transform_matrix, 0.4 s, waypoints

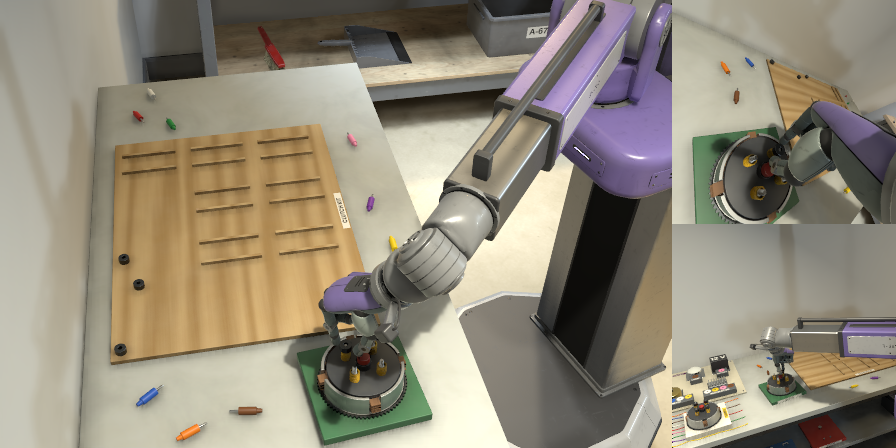R 658 250 953, -2 0 -100, 56 -83 -1, 6, tips 16 29 122, 15 65 123, 7 33 71, -7 29 66, -17 31 58. Base. Camera 997 916 1847, -32 -67 -67, -90 43 0
matrix: 0.829 0.559 -0.016 0.658 0.559 -0.829 0.004 0.250 -0.011 -0.012 -1.000 0.953; gripper: 0.006; thumb: 0.016 0.029 0.122; index: 0.015 0.065 0.123; middle: 0.007 0.033 0.071; ring: -0.007 0.029 0.066; little: -0.017 0.031 0.058
base: 0.000 0.000 0.000

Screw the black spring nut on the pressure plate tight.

matrix: -0.014 1.000 -0.008 0.658 1.000 0.014 0.002 0.250 0.002 -0.008 -1.000 0.953; gripper: 0.011; thumb: 0.015 0.026 0.122; index: 0.015 0.069 0.123; middle: 0.007 0.036 0.084; ring: -0.008 0.031 0.074; little: -0.018 0.032 0.070
